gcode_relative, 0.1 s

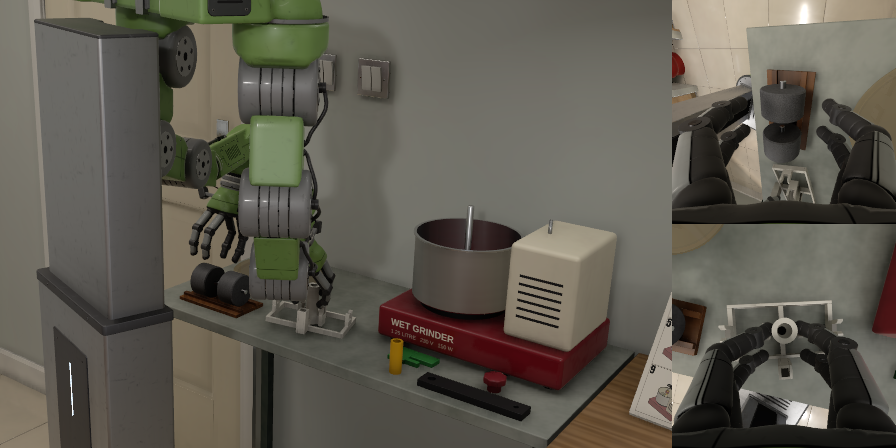R 397 154 75, 36 22 -91, 54 -84 0, 20, tips 18 -18 147, 18 18 149, -18 27 146, -18 -27 146. L 319 415 103, -33 -6 -94, 90 28 -33, 83, tips 18 50 147, 18 -49 147, -18 -50 147, -18 50 147. Base. Camera -639 -1288 784, 58 76 -30, 80 -60 3

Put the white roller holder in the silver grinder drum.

T1 G91 G1 X1.3 Y-1.7 Z16.1 A0.0 B0.0 C0.0 S5.1
